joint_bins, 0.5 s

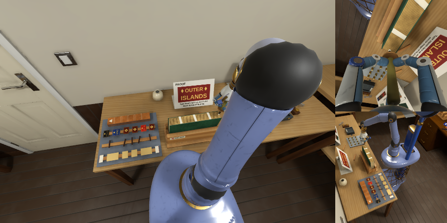R joints 20 9 -17 117 7 53 -41, 373 -213 1063, 5 2 -100, 100 -1 5, 11, tips 0 -14 132, 11 6 132, -11 6 132. Torso joints 581. Base. Head -10 54. Camera 12 138 1596, 58 -10 -81, -18 -98 0

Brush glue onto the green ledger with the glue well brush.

110 111 139 148 120 122 161 0 128 128 127 128 128 128 128 128 128 128 128 128 128 128 128
